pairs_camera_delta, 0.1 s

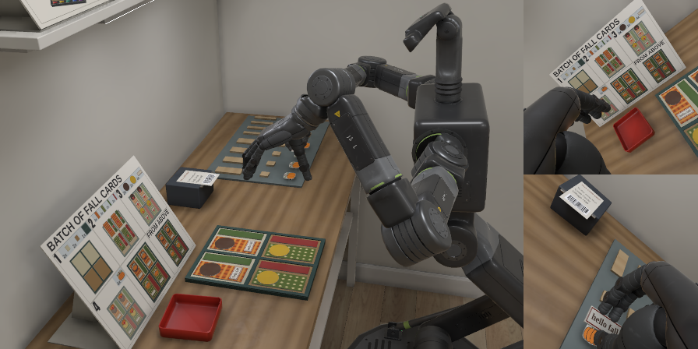R 106 -88 1822, 1 88 47, -97 -11 24, 15, tips 15 30 125, 24 60 125, 6 60 125, -10 43 56, -22 42 50. L 35 -4 1198, 3 88 47, 97 10 -24, 96, tips 15 12 123, 21 -106 124, 4 -106 125, -13 -107 122, -28 -104 102. Base. Camera 1725, -3 -88 -47

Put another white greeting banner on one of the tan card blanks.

R: position x=+0 y=+31 z=-54 rotation rx=-0.1 ry=+0.0 rz=-0.2 grip=-15 thumb thumb_x=+1 thumb_y=+14 thumb_z=-4 index index_x=-1 index_y=-5 index_z=-2 middle middle_x=-1 middle_y=-6 middle_z=-3 ring ring_x=+0 ring_y=-1 ring_z=+0 little little_x=+1 little_y=-1 little_z=+0 | L: position x=+0 y=+1 z=+0 rotation rx=+0.0 ry=+0.0 rz=-0.1 | base forward=+0 left=+0 turn_left=+0.0
